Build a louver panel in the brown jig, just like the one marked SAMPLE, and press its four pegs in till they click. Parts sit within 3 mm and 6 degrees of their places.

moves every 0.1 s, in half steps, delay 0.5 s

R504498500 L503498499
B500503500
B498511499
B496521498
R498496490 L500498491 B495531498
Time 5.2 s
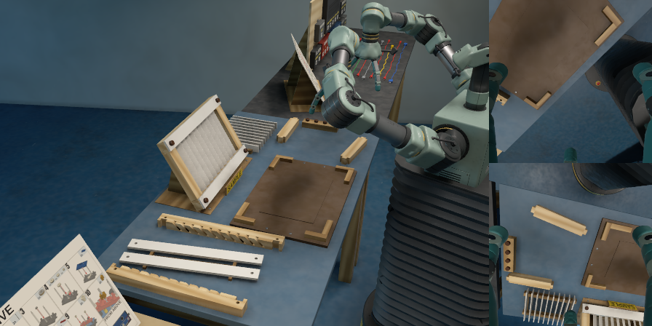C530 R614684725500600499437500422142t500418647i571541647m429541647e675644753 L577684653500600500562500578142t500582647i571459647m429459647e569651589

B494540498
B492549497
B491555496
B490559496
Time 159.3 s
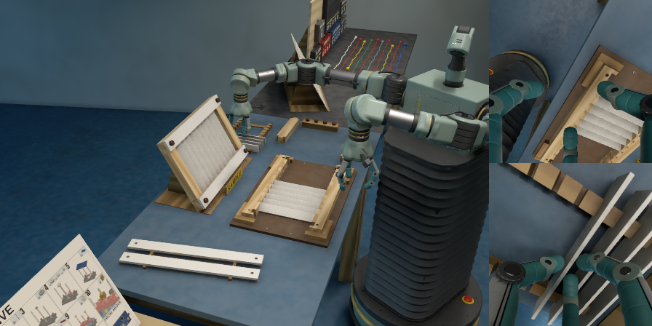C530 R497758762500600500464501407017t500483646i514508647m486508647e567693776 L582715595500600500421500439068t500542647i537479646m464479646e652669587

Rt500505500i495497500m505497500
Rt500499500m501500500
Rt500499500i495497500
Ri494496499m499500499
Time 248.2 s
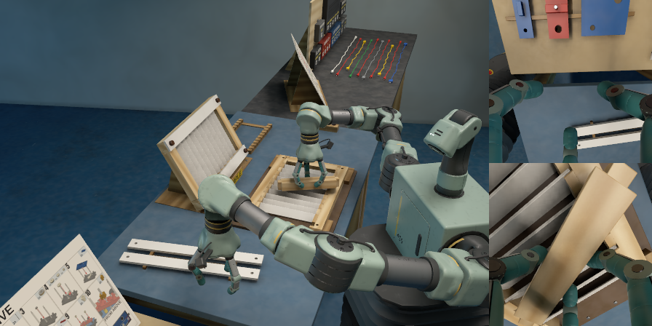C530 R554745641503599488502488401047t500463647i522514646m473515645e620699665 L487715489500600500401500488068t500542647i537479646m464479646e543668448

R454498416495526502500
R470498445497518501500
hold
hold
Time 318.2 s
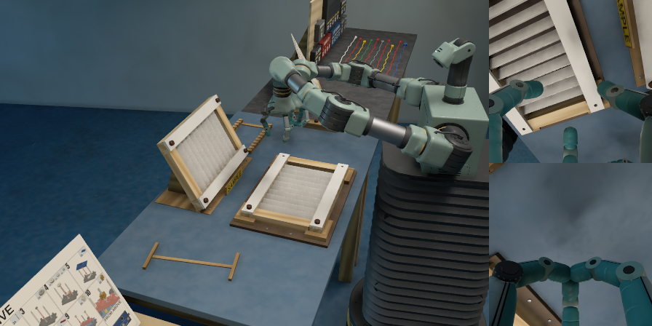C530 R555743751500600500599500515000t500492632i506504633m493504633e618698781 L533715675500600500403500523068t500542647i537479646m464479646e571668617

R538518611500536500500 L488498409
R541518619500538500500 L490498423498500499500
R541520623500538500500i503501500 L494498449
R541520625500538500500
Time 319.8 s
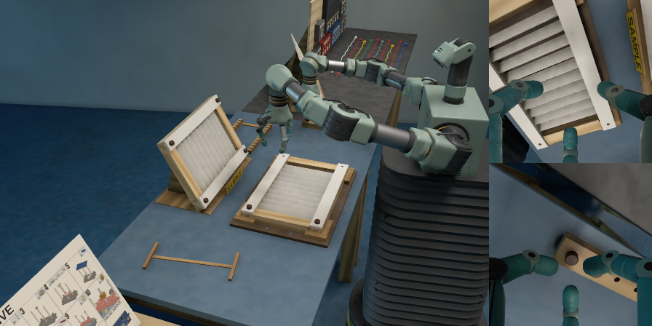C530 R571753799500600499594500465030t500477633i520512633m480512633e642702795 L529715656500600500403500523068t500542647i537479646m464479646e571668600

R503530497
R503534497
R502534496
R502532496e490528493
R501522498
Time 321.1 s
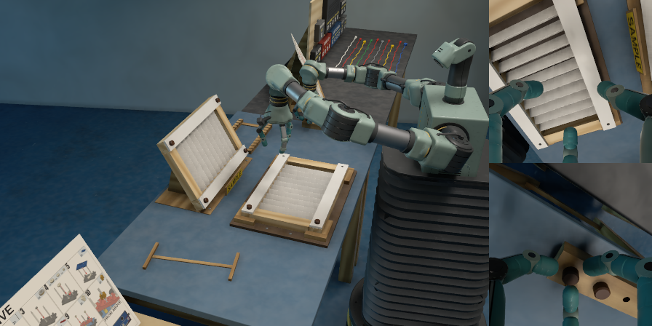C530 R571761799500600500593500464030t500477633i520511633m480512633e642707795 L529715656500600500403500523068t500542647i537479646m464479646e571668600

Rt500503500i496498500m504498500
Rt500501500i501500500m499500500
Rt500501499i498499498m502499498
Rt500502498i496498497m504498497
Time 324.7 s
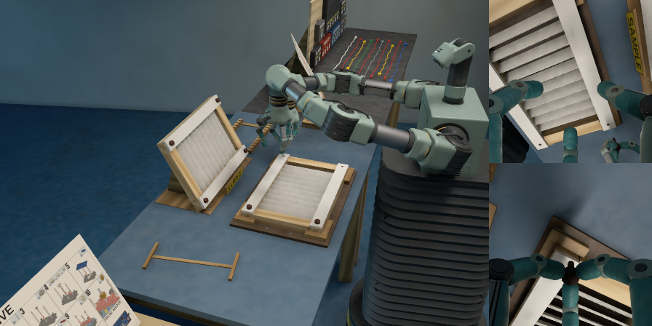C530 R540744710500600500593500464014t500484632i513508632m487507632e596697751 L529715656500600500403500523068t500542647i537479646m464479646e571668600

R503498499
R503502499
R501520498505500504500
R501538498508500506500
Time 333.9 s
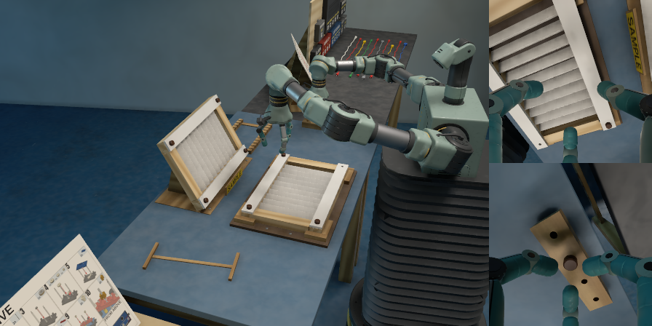C530 R581756795500600499599500516030t500477632i520511632m480512633e652698799 L529715656500600500403500523068t500542647i537479646m464479646e571668600

Rt500504500i496498500m504498500
Rt500505500
Ri496498500
Rt500504500i496498500m504497500
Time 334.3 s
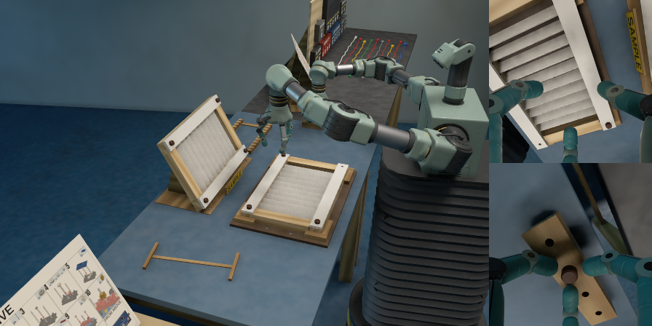C530 R581761796500600500599500516030t500477632i520511632m480512633e652700799 L529715656500600500403500523068t500542647i537479646m464479646e571668600

Ri496498500m504498500
Rt500503500i496498500m504498500
Rt500503500i496498500m504498500
Rt500499500i500500501m500500501
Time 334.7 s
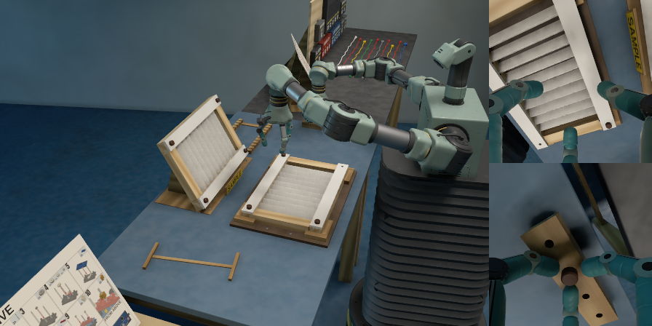C530 R581761796500600500599500516025t500480632i518510632m482510632e652700799 L529715656500600500403500523068t500542647i537479646m464479646e571668600

Rt500501499i498499498m502498498
Rt500502498i496498497m504497497
R503496497
R502480496t500503499i496498498
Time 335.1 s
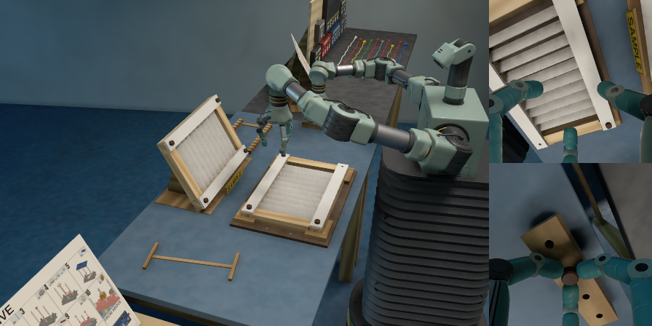C530 R581761796500600500599500516016t500483632i514508632m486508632e652700799 L529715656500600500403500523068t500542647i537479646m464479646e571668600

R501462498
R501446498
R502438496
R503436497
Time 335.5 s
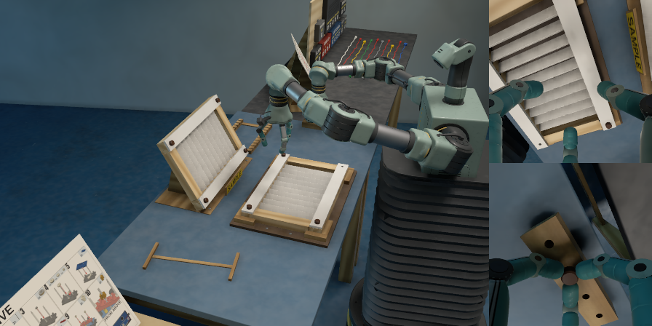C530 R581761796500600500599500516014t500484632i513507632m487507632e652700799 L529715656500600500403500523068t500542647i537479646m464479646e571668600

R502436495
R504444482
R507454466
R510468434
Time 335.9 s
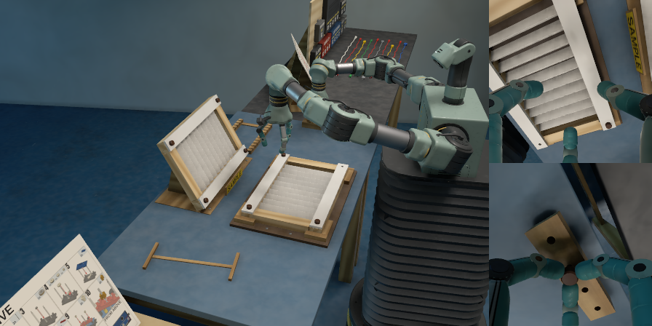C530 R581756796500600500599500516014t500484632i513507632m487507632e652698799 L529715656500600499403500523068t500542647i537479646m464479646e571668600

R513480407
R517490383
R520494367
R521496358
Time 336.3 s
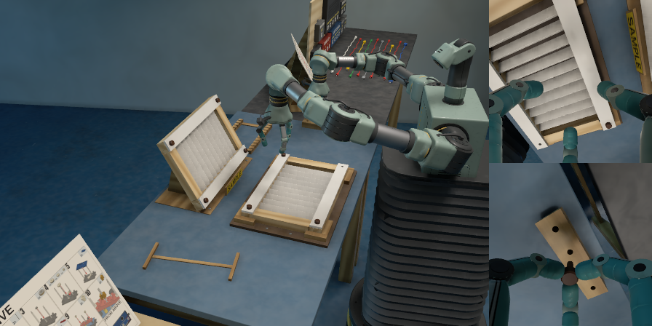C530 R581748795500600500599500516014t500484632i513507632m487507632e652695799 L529715656500600500403500523068t500542647i537479646m464479646e571668600

R523496355
R523496355
R523496355
R521496354
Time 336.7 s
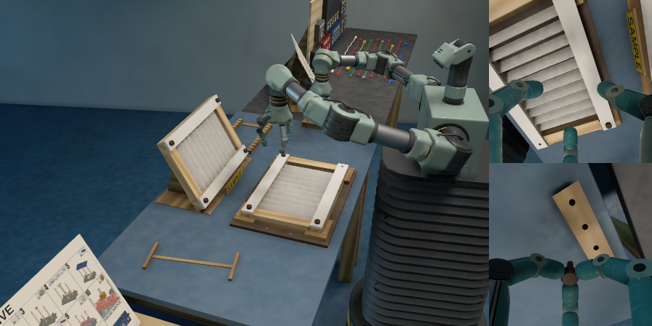C530 R582744783500600500599500516014t500484632i513507632m487507632e651694799 L529715656500600499403500523068t500542647i537479646m464479646e571668600

R521496354
R522496352
R522496352
R521496354e399520422
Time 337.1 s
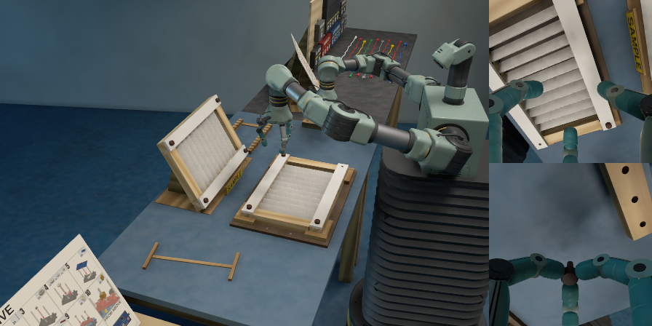C530 R585744758500600501599500516014t500484632i513507632m487507632e642695796 L529715656500600500403500523068t500542647i537479646m464479646e571668600

R521496354e396522410
R523496355
R523498355
R521496358
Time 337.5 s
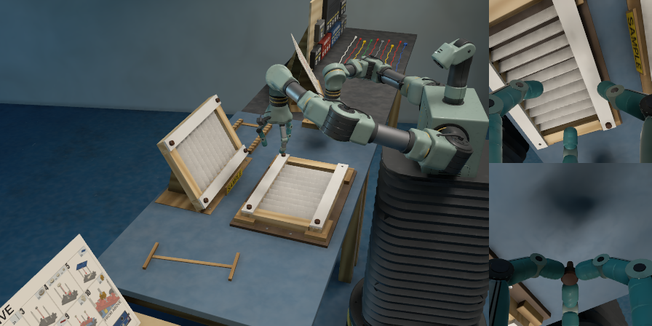C530 R587744738500600500599500516014t500484632i513507632m487507632e632696790 L529715656500600499403500523068t500542647i537479646m464479646e571668600

R520496367
R519496388
R515498412
R512498444
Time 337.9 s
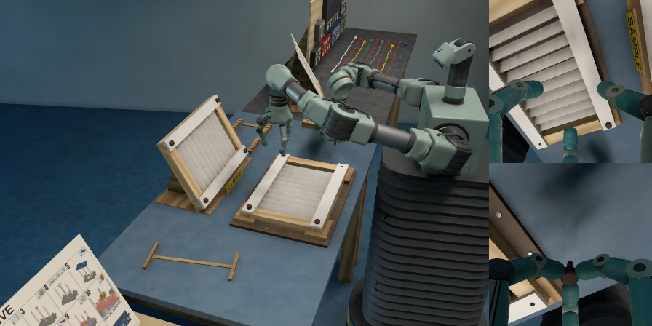C530 R589744715500600500599500516014t500484632i513507632m487507632e615699778 L529715656500600500403500523068t500542647i537479646m464479646e571668600

R507498470
hold
hold
hold
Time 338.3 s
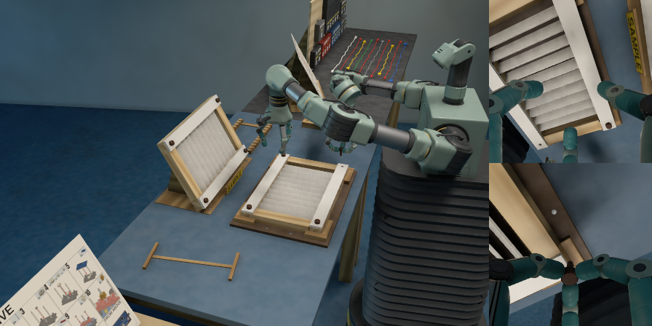C530 R592743692500600500599500516014t500484632i513507632m487507632e599700757 L529715656500600500403500523068t500542647i537479646m464479646e571668600

R500518500502500505500
R500538500506500511500
R500542500506500511500t500503498i497497498m504499498
R503532499
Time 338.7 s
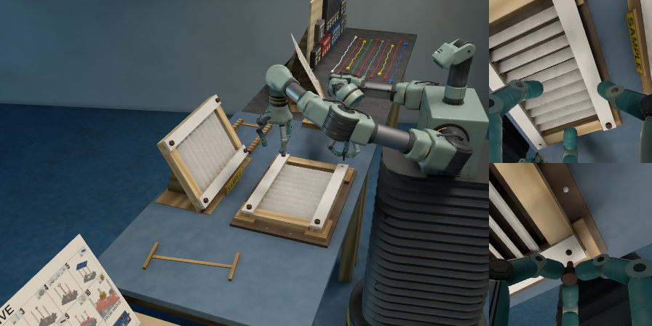C530 R593743686500600500599500516014t500484632i513507632m487507632e597701754 L529715656500600500403500523068t500542647i537479646m464479646e571668600

R503520499
R503514499
R502508501
R502504501
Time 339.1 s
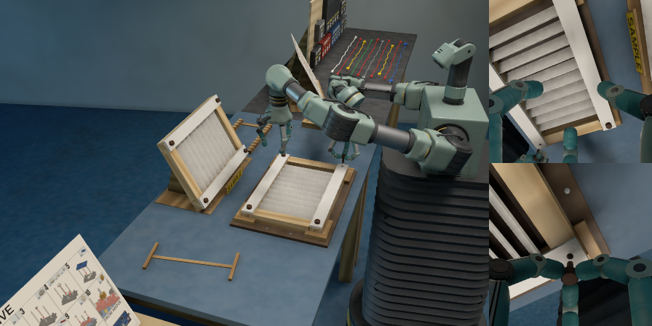C530 R592748686496600502599503516014t500484632i513507632m487507632e597702753 L529715656500600500403500523068t500542647i537479646m464479646e571668600

hold
hold
hold
R503498499
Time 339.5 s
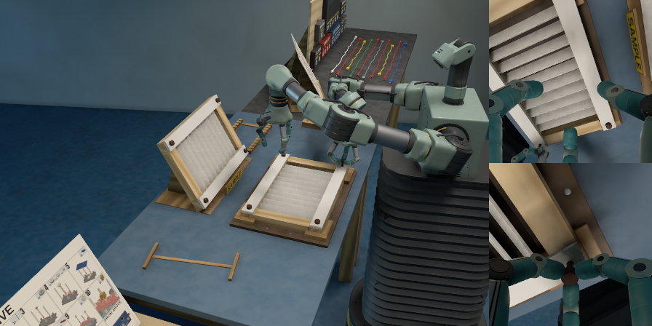C530 R592751686495600503599505516014t500484632i513507632m488508632e597704753 L529715656500600500403500523068t500542647i537479646m464479646e571668600

R503500499
R503504499
R503508499
R503510499
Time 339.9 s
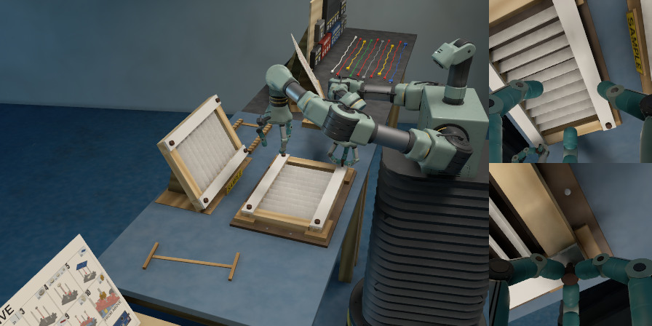C530 R592751686495600503599505516014t500484632i513507632m488508632e597704753 L529715656500600500403500523068t500542647i537479646m464479646e571668600

R502512501i496499499m503497499e504520502
hold
hold
hold
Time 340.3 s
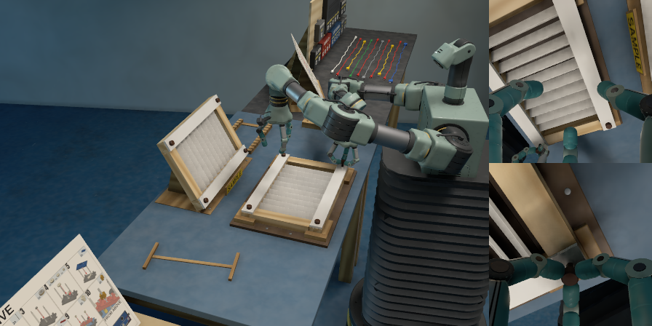C530 R592752686495600503599505516014t500484632i513507632m488508631e597705753 L529715656500600500403500523068t500542647i537479646m464479646e571668600

hold
R503500499
hold
Rt500502499i497498498m503498498
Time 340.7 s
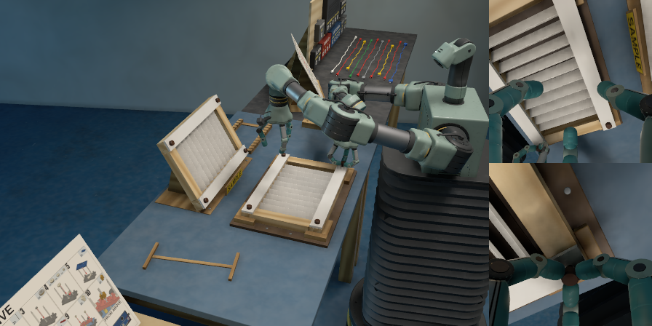C530 R592753686495600503599505516014t500485631i513507632m487508632e598706753 L529715656500600500403500523068t500542647i537479646m464479646e571668600

Rt500501500i499499500m501499500
Rt500499500i501500500m499500500
Rt500498500i502501500m498501500
Rt500496500i503502500m497502500
Rt500497500
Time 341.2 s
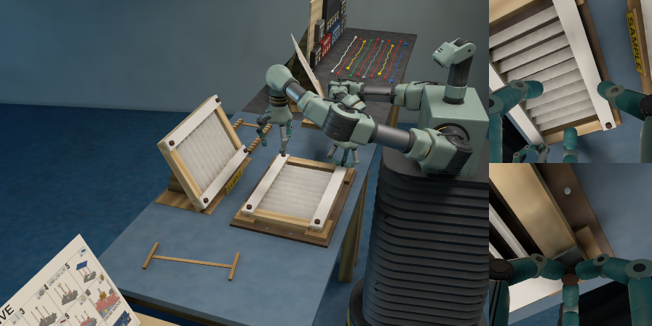C530 R592753686495600503599505516014t500485631i513507632m487507632e598707753 L529715656500600500403500523068t500542647i537479646m464479646e571668600

Ri502502500m498501500
Ri502501500m498501500
R502494501
R500480500496500494500t500500501
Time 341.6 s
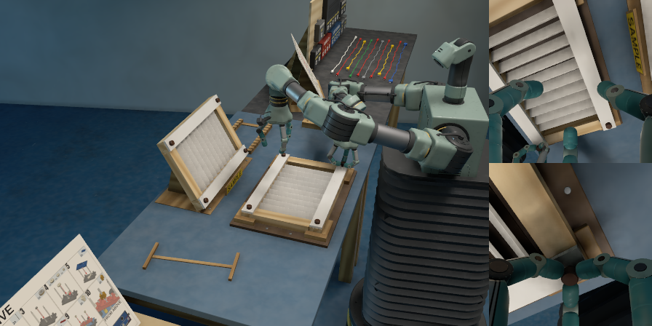C530 R592754686495600503599505516016t500483632i514508632m487508632e598707753 L529715656500600500403500523068t500542647i537479646m464479646e571668600

R498466499493500490500t500504501i497498501m503498501
R499468497493500490500t500505501
R501478498t500505500i496498500m504498500
Rt500505500i495497500m505497500
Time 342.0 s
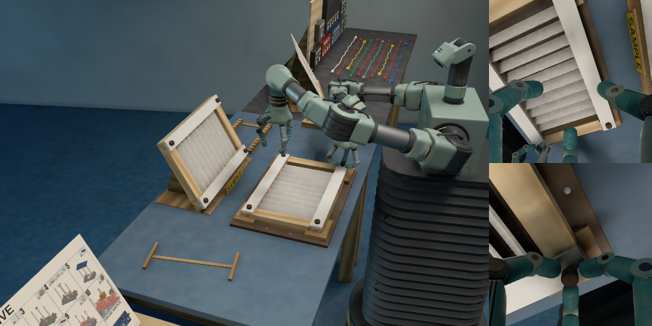C530 R592754686495600503599505516022t500480632i517510632m484510632e598707753 L529715656500600500403500523068t500542647i537479646m464479646e571668600

Rt500504500i495497500m505497500
Rt500504500i495498500
Rt500504500i495497500m505497500
Rt500505500i495497500m505497500
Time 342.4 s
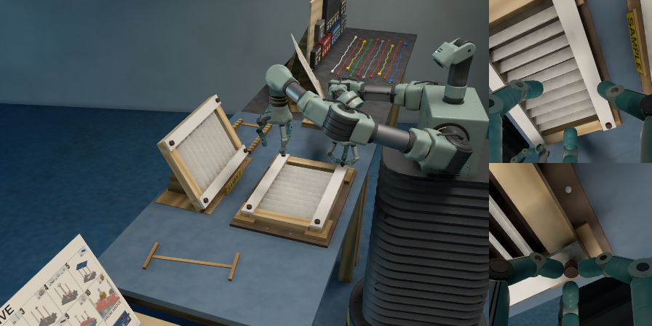C530 R592750686499600500599501516016t500485633i514508633m486508633e598706754 L529715656500600500403500523068t500542647i537479646m464479646e571668600

Rt500505500i495497500m505497500
Rt500505500i496498499m504498499
Rt500503498i496498497m504497497
R502506501t500503497i495497496m505497496
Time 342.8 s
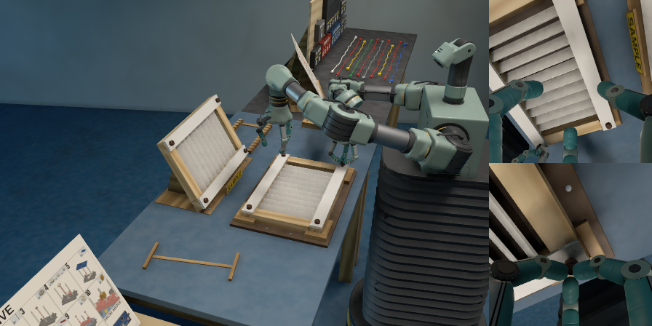C530 R592749686500600500599500516006t500489633i510506633m490506633e598706754 L529715656500600500403500523068t500542647i537479646m464479646e571668600

R502514501t500503497
R502520501
R503518499m505497497
R503522499
R502524501
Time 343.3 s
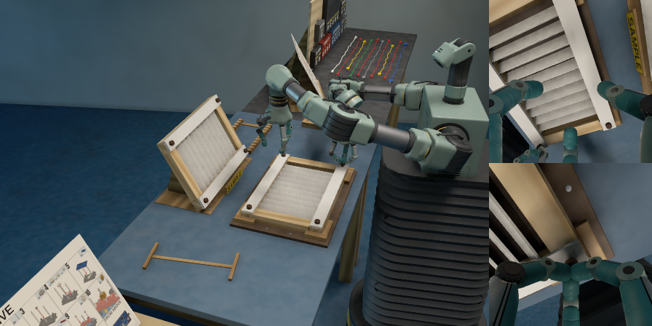C530 R592749686500600500599501516000t500493633i507504634m493504634e598706754 L529715656500600500403500523068t500542647i537479646m464479646e571668600

R502526501
R502522501
R502522501i495498498m505498498
R502522501501500498500i494498497m506497497
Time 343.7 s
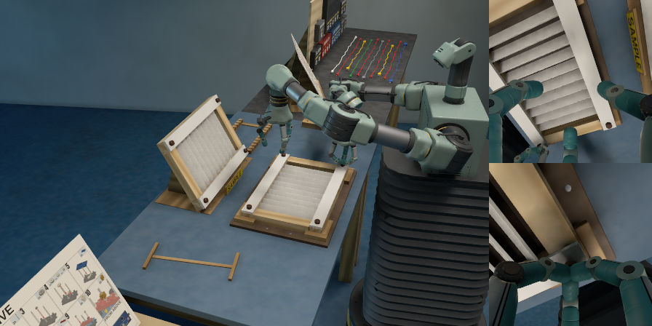C530 R592751686499600500599501516000t500493632i507503633m493504633e598707754 L529714656500600500403500523068t500542647i537479646m464479646e571668600

Rt500504499i492497497m507496497
hold
Rt500504499
hold
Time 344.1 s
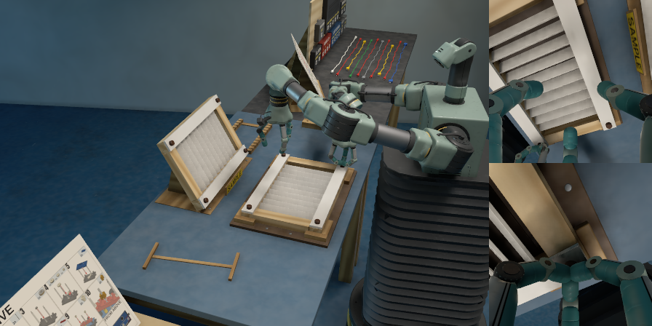C530 R592753686499600499599501516000t500493632i507503632m493503632e598708754 L529714656500600500403500523068t500542647i537479646m464479646e571668600

R502518501i493497497
R502502501t500497501i499501500m500500499
R502482501t500484503i512508502m487508502
R503462499t500478503i520513502m479512502
R505444498t500477503i522513502m480512502
R513434495t500486500i514508501
R522434495
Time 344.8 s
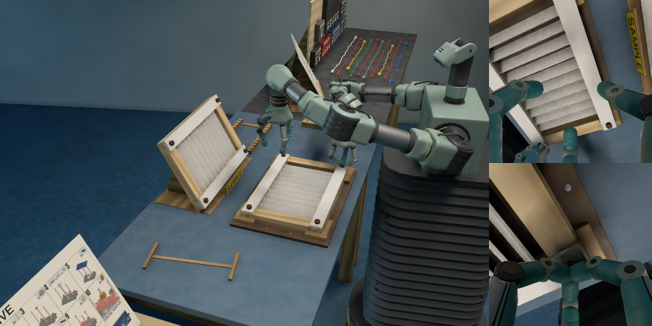C530 R592753686500600500599500516000t500493631i507503632m493504632e598708754 L529715656500600500403500523068t500542647i537479646m464479646e571668601

R530438491i502501500
R535444489
R538446488
R541448487
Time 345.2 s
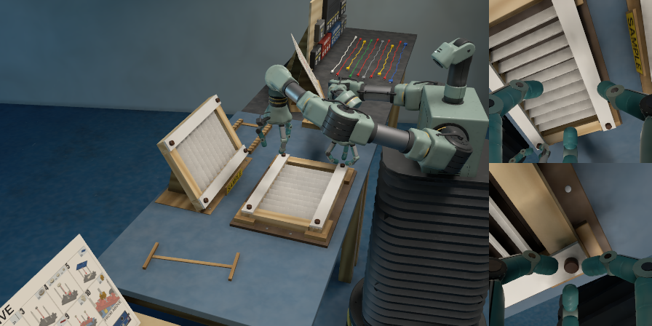C530 R592749686500600500599500516036t500474635i522513634m477513634e598705754 L528715656500600500403500523068t500542647i537479646m464479646e571668600

R542448488
R543450486e490478478
R541452487e490482474
R535456489e492482479
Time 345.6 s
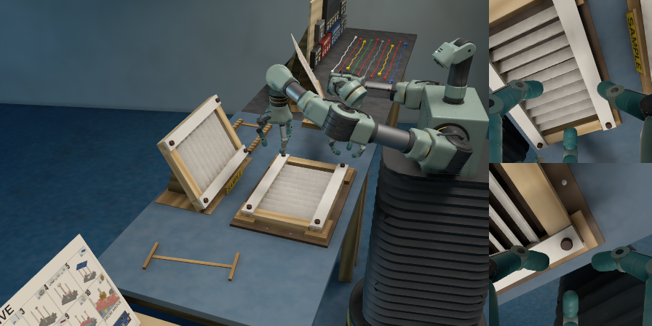C530 R596738685500600500599500516050t500467634i529517634m472516634e596697751 L529715656500600500403500523068t500542647i537479646m464479646e571668600

R526470492
R515482496
hold
hold
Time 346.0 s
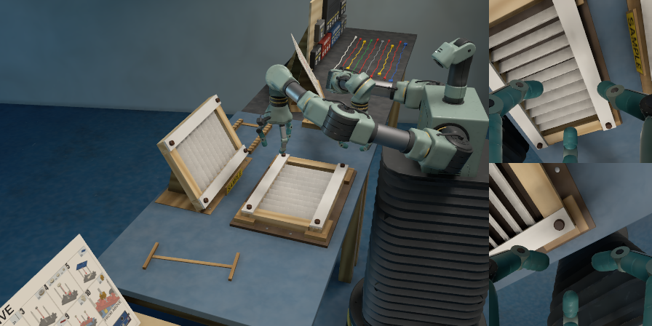C530 R602731683500600500599500516050t500467634i529517634m472516634e595694748 L529715656500600500403500523068t500542647i537479646m464479646e571668600

hold
hold
hold
hold
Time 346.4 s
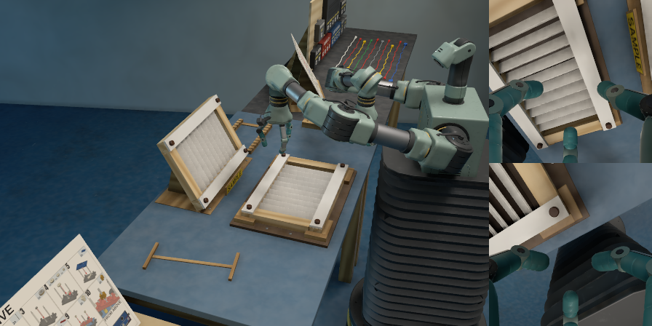C530 R606726681500600500599500516050t500467634i529517634m472516634e594691745 L529715656500600500403500523068t500542647i537479646m464479646e571668600

hold
hold
hold
hold
